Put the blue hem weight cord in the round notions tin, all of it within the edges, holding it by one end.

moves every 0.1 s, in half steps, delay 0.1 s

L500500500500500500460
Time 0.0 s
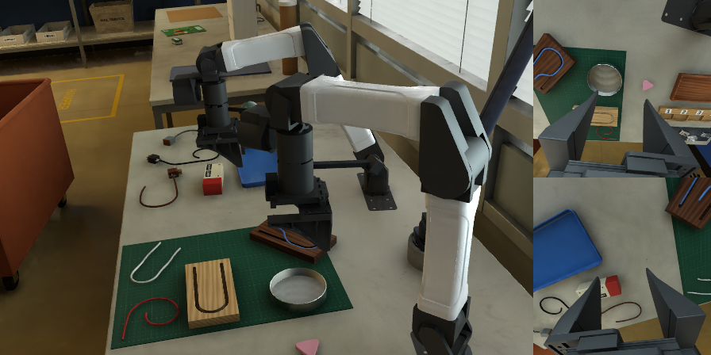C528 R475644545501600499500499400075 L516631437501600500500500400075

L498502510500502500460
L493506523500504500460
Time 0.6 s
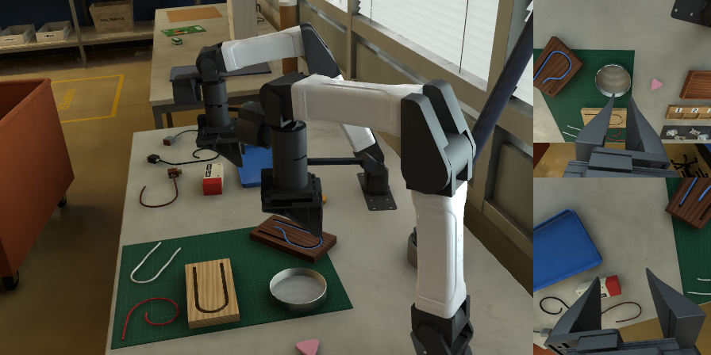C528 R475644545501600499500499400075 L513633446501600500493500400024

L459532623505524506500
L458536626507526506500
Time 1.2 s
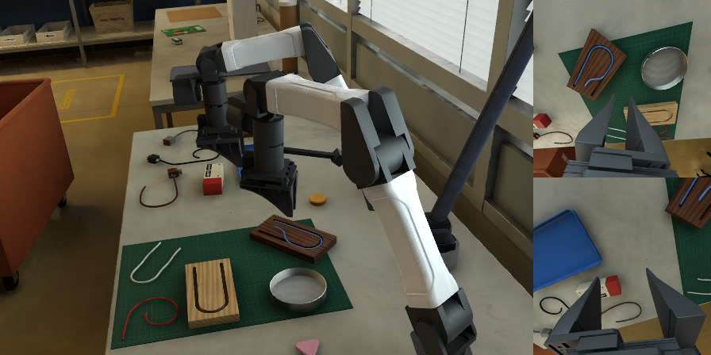C528 R475644545501600499500499400075 L502641476496600506471505404024

L466550611513540514500
L471554602510542513500
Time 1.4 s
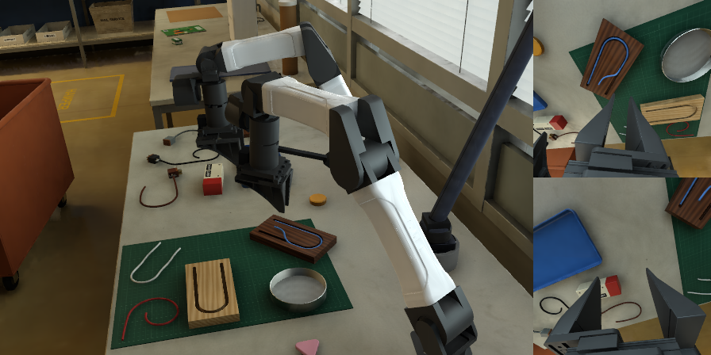C528 R475644545501600499500499400075 L498645488492599512458508410024

L478556585506544513500
L483554568503546512500
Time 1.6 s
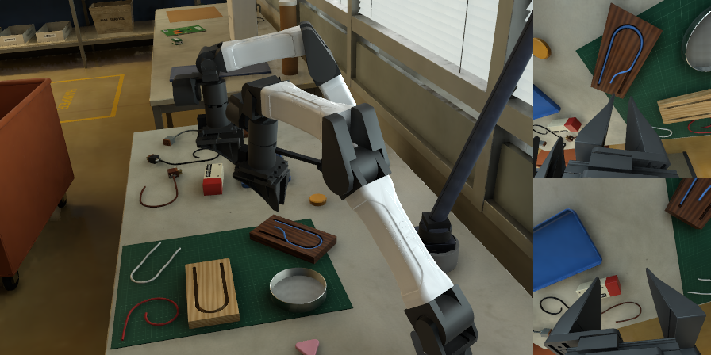C528 R475644545501600499500499400075 L496649495490598515447508416024

L491548542499540507500
L494538525498530505500
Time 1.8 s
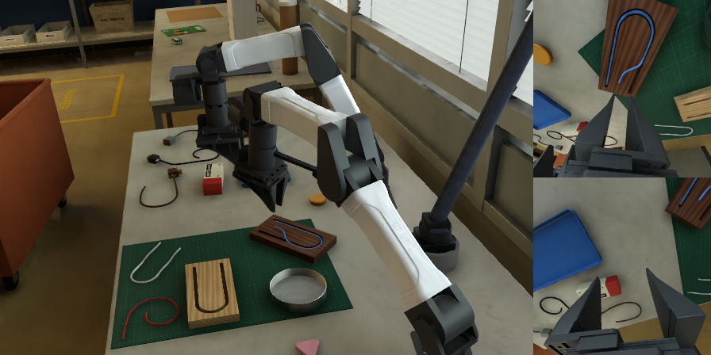C528 R475644545501600499500499400075 L495652498490598516439507421024

L498528514497520504500
hold
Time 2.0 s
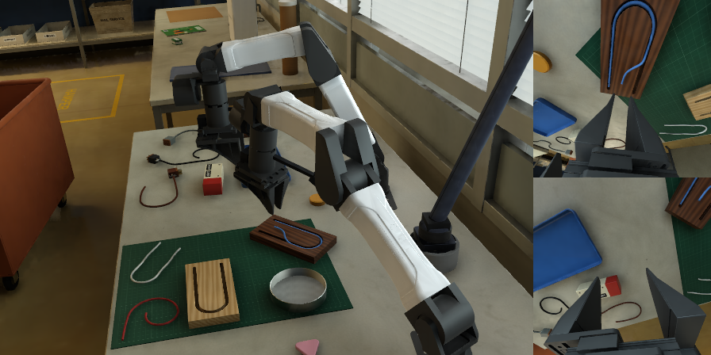C528 R475644545501600499500499400075 L495654500490598517432505427024

hold
hold
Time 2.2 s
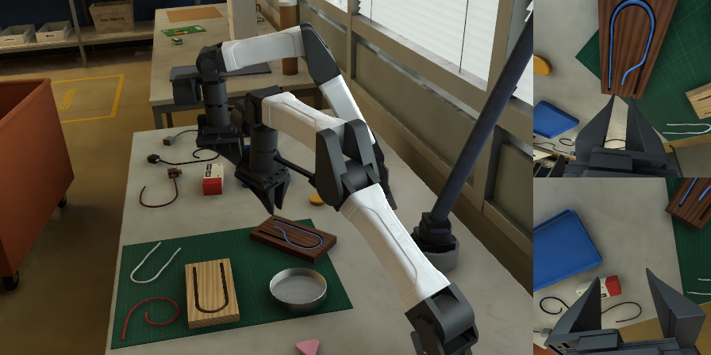C528 R475644545501600499500499400075 L495655500490598517431505428024

hold
L500520504497502499500
L504528503495504498500
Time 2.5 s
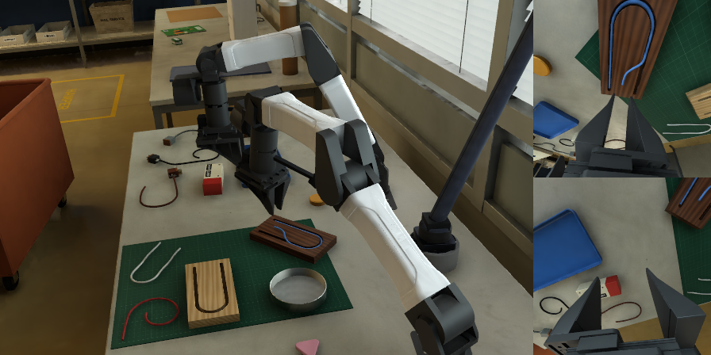C528 R475644545501600499500499400075 L495655500490598517431505428024

L505542502491506495500
L507552501489508494500
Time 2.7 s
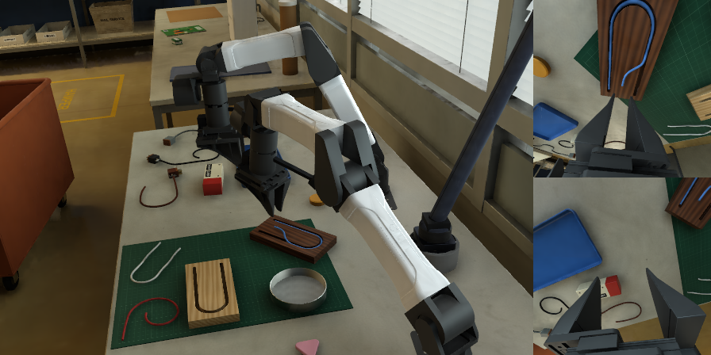C528 R475644545501600499500499400075 L495657500491598515430505428024

L508558498489508494500
L510558498489508494500
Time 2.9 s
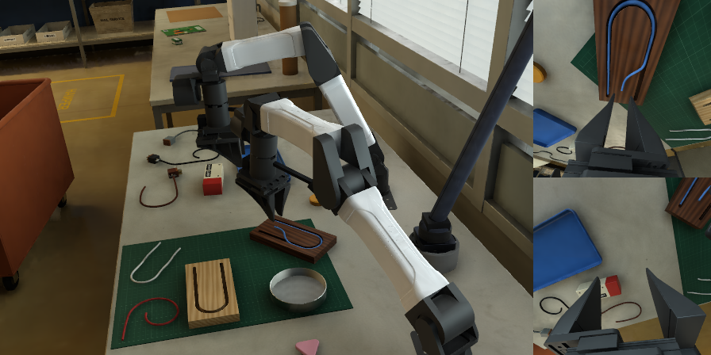C528 R475644545501600499500499400075 L495661500493599512429504429024

L507552497489508496500
L505550497
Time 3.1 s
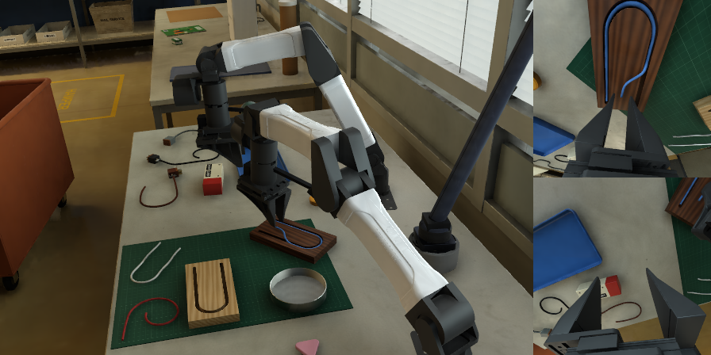C528 R475644545501600499500499400075 L496663500494599511428503430024

L504538498
L504532498495504498500
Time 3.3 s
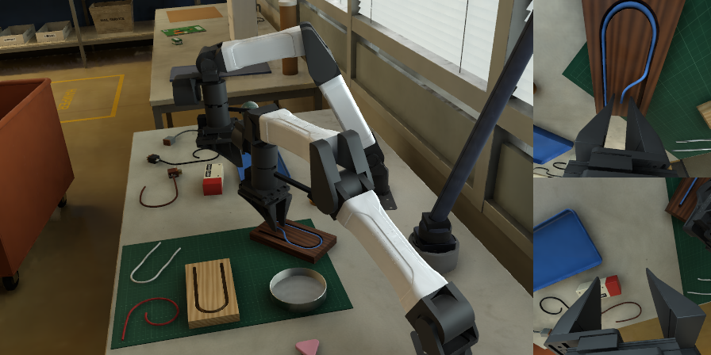C528 R475644545501600499500499400075 L496666500495599509427502431024

hold
hold
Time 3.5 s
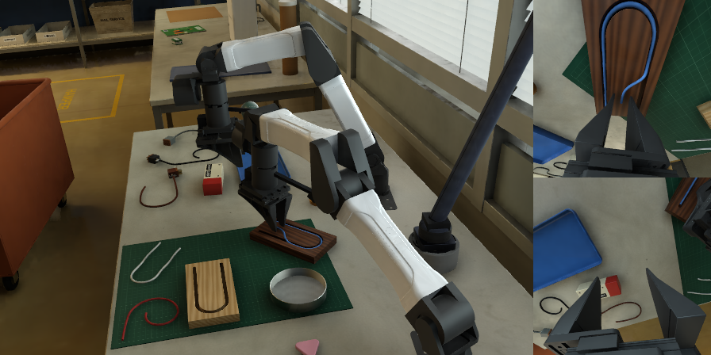C528 R475644545501600499500499400075 L496666500495599509427502432024

L502532499495502498476
hold
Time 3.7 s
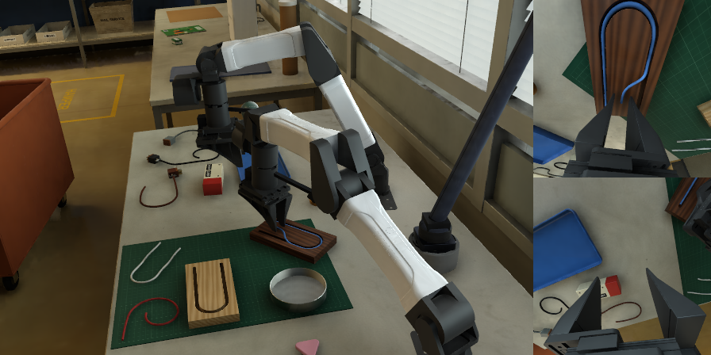C528 R475644545501600499500499400075 L496666500495599509427502432024

L504532500
hold
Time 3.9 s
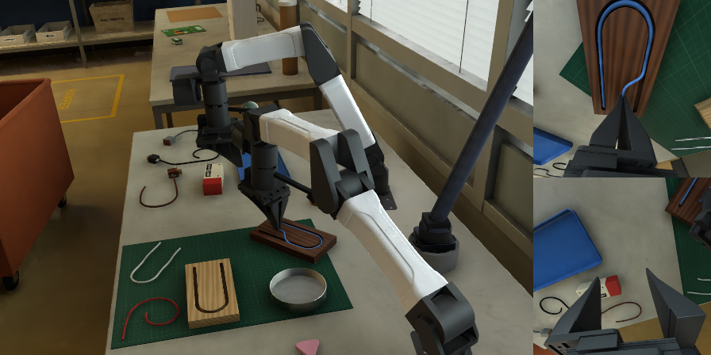C528 R475644545501600499500499400075 L495666499494599509427501432002

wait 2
L508522503
L506508504499502498500
L506480504504500500500
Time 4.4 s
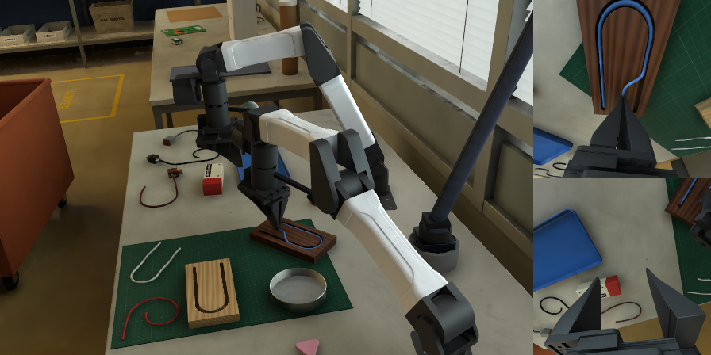C528 R475644545501600499500499400075 L495666499494599508427501432002

L507450506511500504500
L507408506519498509500
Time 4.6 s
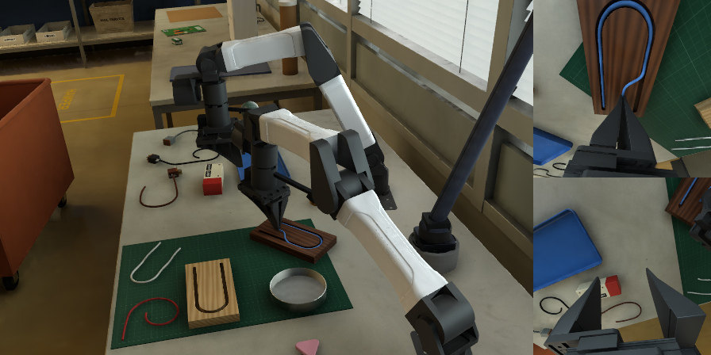C528 R475644545501600499500499400075 L495665499494599509427501432002

L503370507526498514500
L502346510534498517500
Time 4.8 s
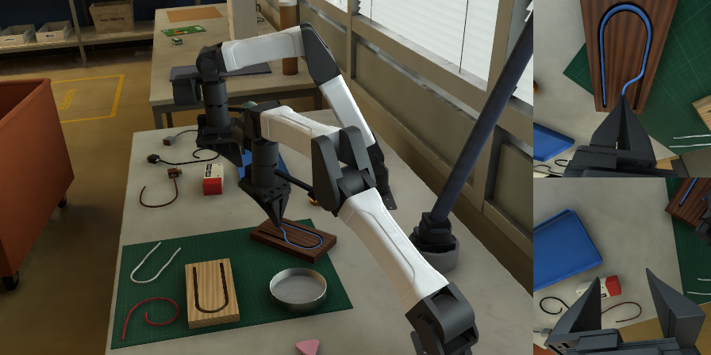C528 R475644545501600499500499400075 L496659499492599512427503431001

L504340509538498520500
L508344507538498520500
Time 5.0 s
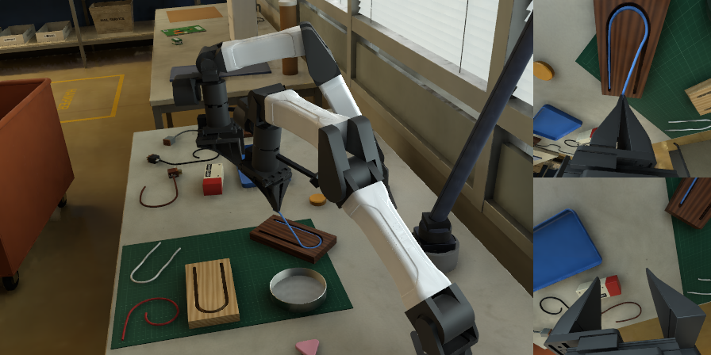C528 R475644545501600499500499400075 L495646500486597522428505431001

L506352504536498521500
L507356501536500521500
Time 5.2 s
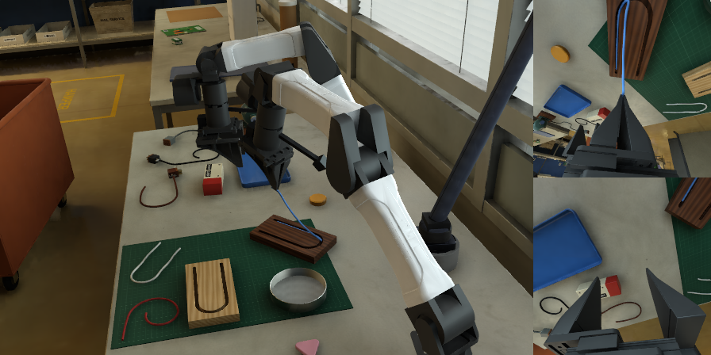C528 R475644545501600499500499400075 L495637500481594530428507431002

L507356497539500522500
L507352488540500523500
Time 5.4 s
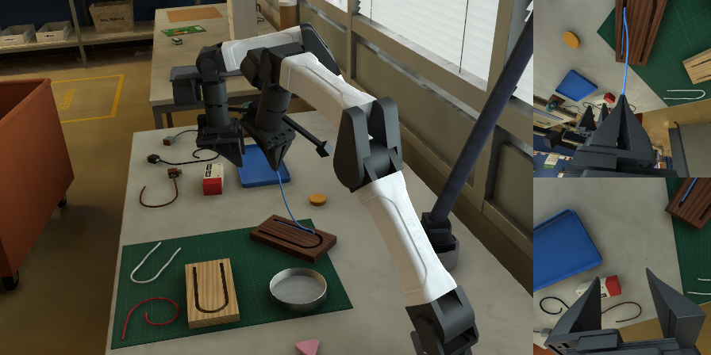C528 R475644545501600499500499400075 L495626500476589538427510432002

L509348476540500523500
L513356456533500522500
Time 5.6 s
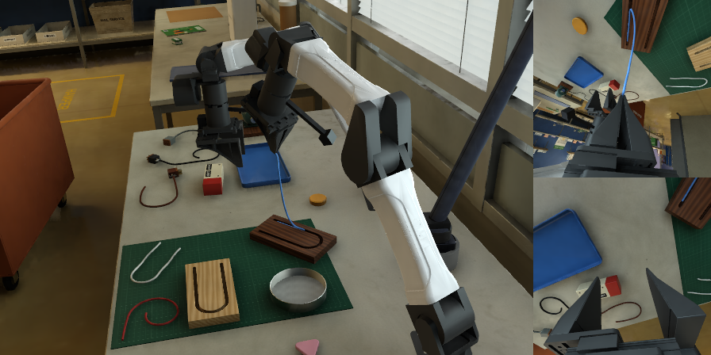C528 R475644545501600499500499400075 L495612499469581549427512433002

L514374436525500519500
L512400413514498516500
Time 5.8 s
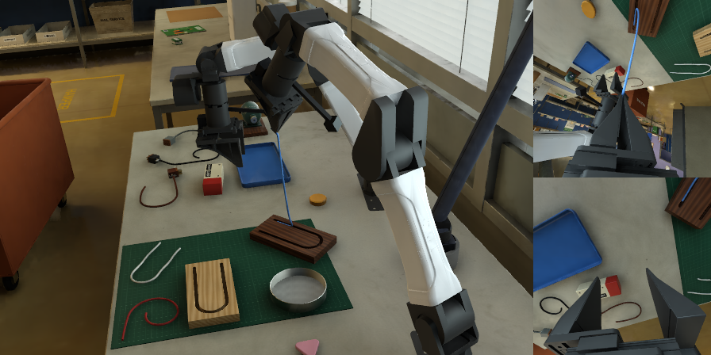C528 R475644545501600499500499400075 L496602497465576555426514434002

L511428396506496513500
L513456381499496512500
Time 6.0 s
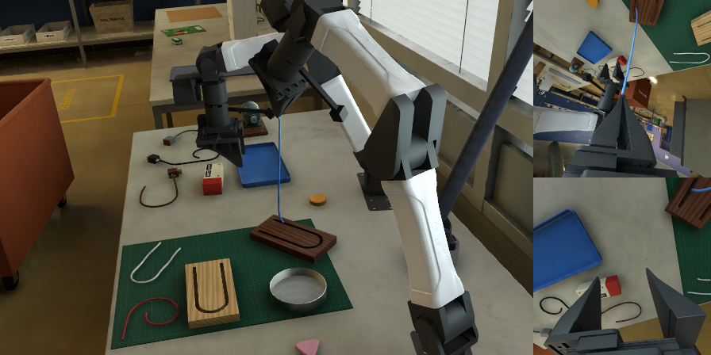C528 R475644545501600499500499400075 L497593491461571559426514434002

L518478374494496511500
L520490373493496512500
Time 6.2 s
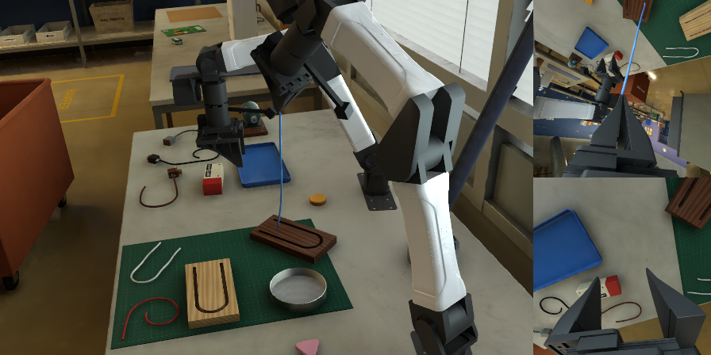C528 R475644545501600499500499400075 L498589482458569558426511433002

L519492381493496512500
L514496394493494512500
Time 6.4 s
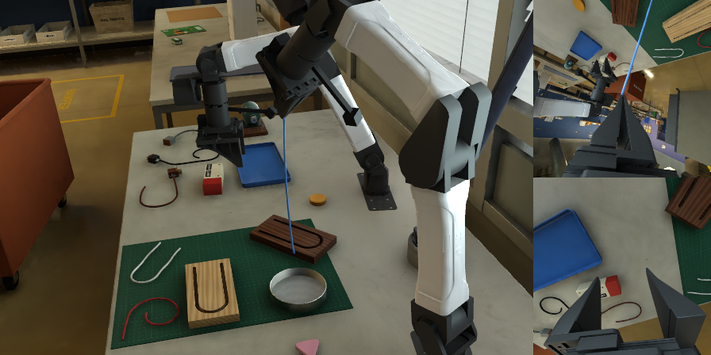C528 R475644545501600499500499400075 L500588471455569556427507432002

L511498411494494510500
L509502430493496508500
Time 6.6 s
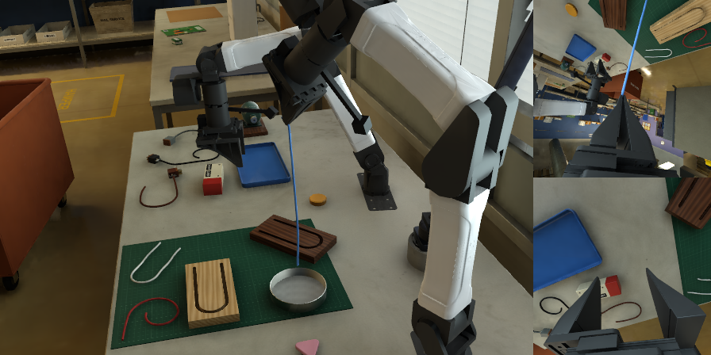C528 R475644545501600499500499400075 L502587460451569554428503431002

L506502446494496507500
L505502464
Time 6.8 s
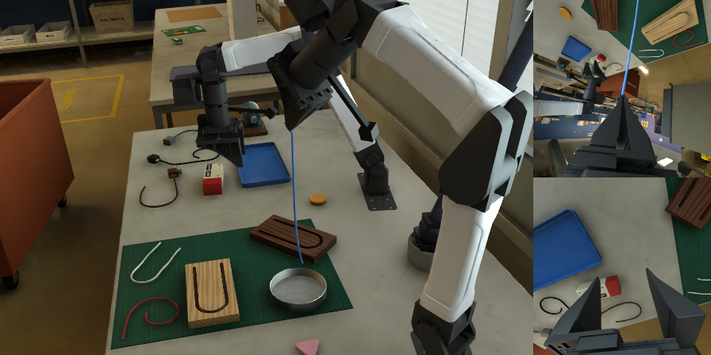C528 R475644545501600499500499400075 L502587456450569552428501430002

L502500477
L500500487
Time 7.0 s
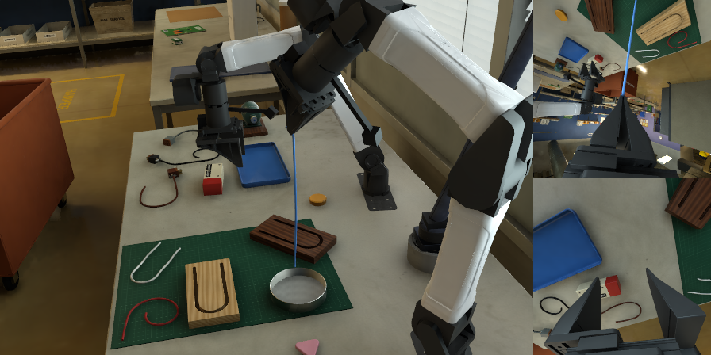C528 R475644545501600499500499400075 L503588452448569551429499430002

hold
hold
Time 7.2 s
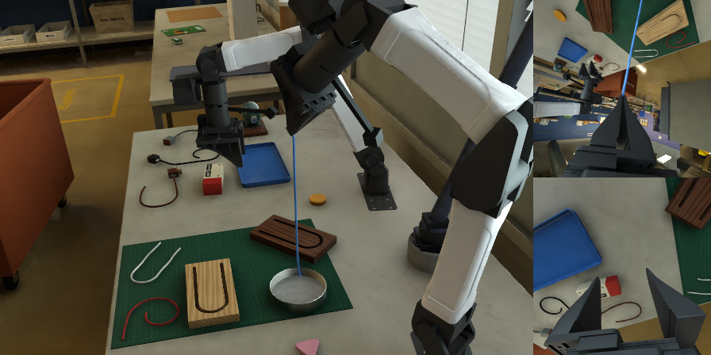C528 R475644545501600499500499400075 L503588452448569551429499430002

L501498493
hold
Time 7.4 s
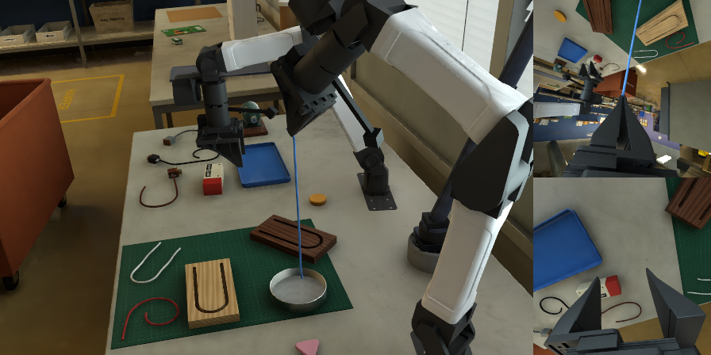C528 R475644545501600499500499400075 L503588452448569551429499429002

hold
hold
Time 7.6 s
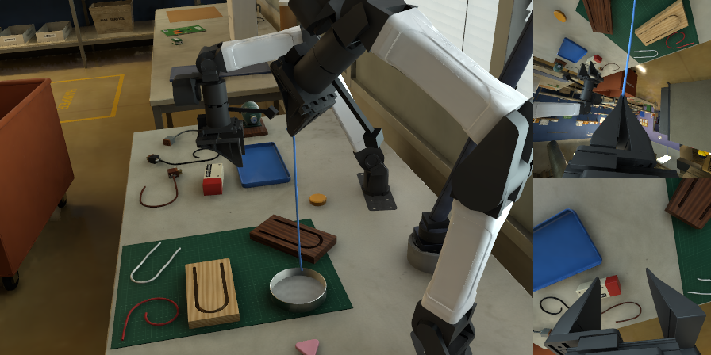C528 R475644545501600499500499400075 L503588452448569551429499429002

hold
hold
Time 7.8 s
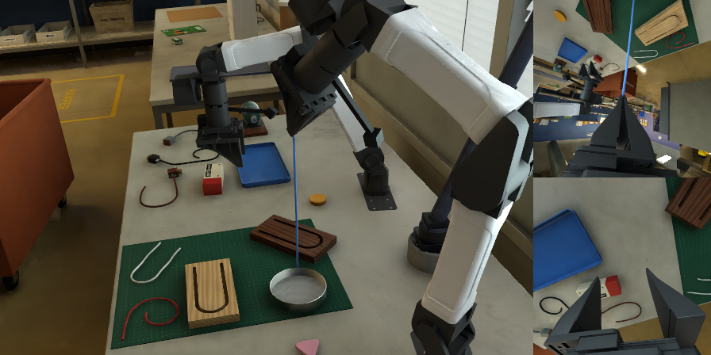C528 R475644545501600499500499400075 L503588452448569551429499429002

hold
L498508492497500499500
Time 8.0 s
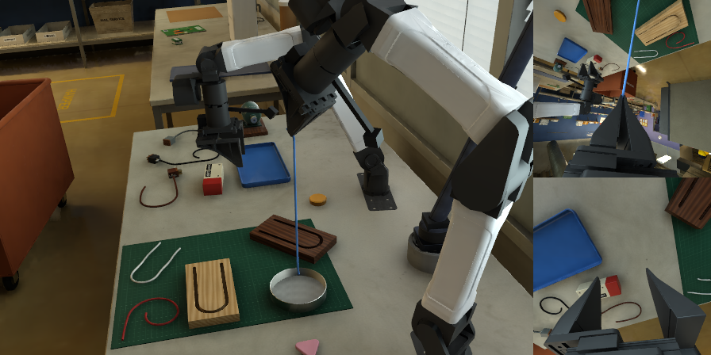C528 R475644545501600499500499400075 L503588452448569551429499429002

L498518492494500496500
L498538490489500492500
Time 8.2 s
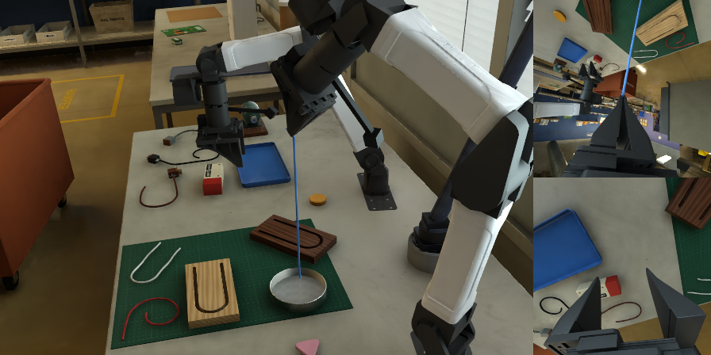C528 R475644545501600499500499400075 L503588452448569551429499429002

L498556490485500487500
L497572493482500484500
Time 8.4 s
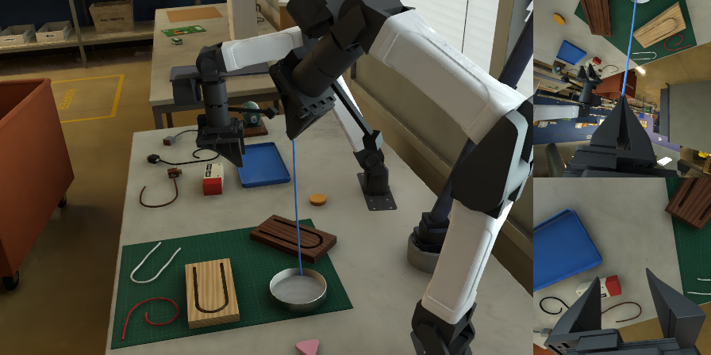C528 R475644545501600499500499400075 L502590451449571549429498429002

L496582497478500482500
L496588500479500479500
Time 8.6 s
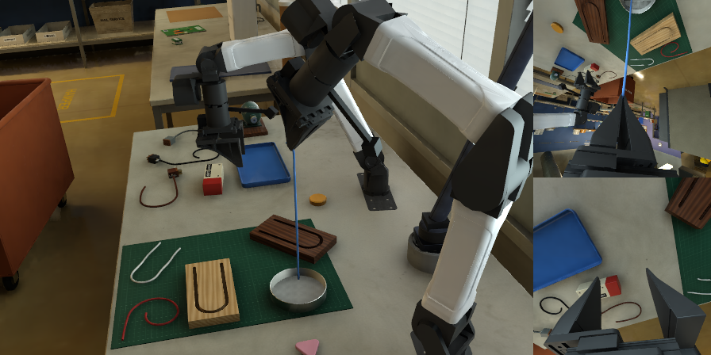C528 R475644545501600499500499400075 L503597450453576545429498430002

L495592498479500479500
L496592497479500479500
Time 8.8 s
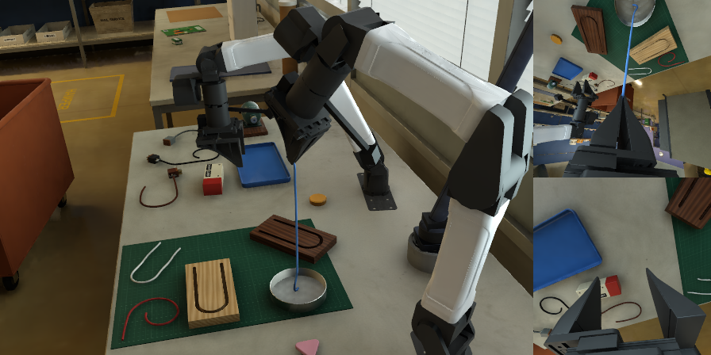C528 R475644545501600499500499400075 L502602450457580541429498429002

L496590497480500481500
L497588499480500481500
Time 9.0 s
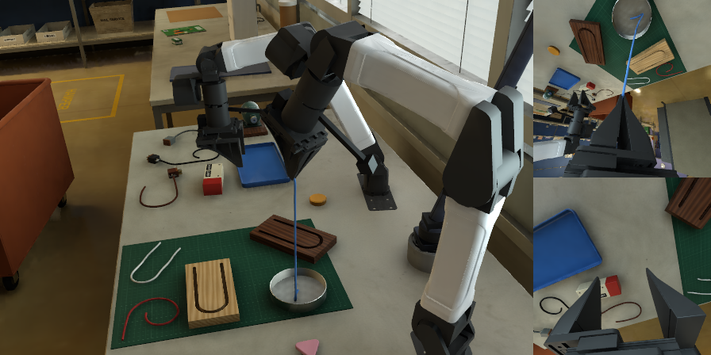C528 R475644545501600499500499400075 L502610450462585536429498430002

L496588500480500481500
L496590500480500481500
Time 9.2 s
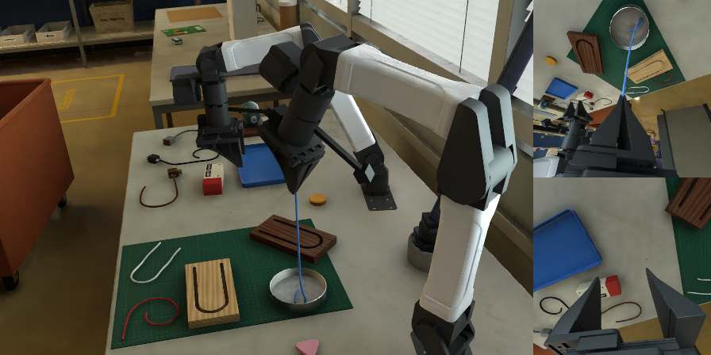C528 R475644545501600499500499400075 L503616450467589531429498430002

L496590500480500481500
L496592500479500479500
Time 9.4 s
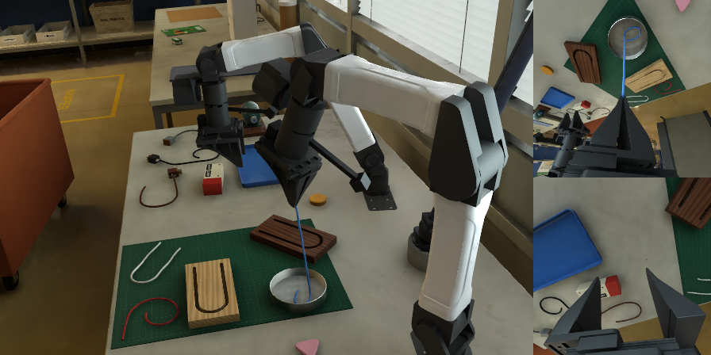C528 R475644545501600499500499400075 L502623450472592526429498430002

L497592499479500479500
L499592498479500479500
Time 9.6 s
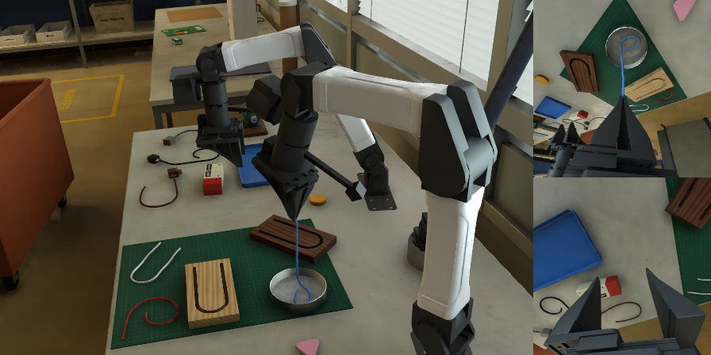C528 R475644545501600499500499400075 L502631450478595521429499430002

L500592496482500480500
L500590496482500480500
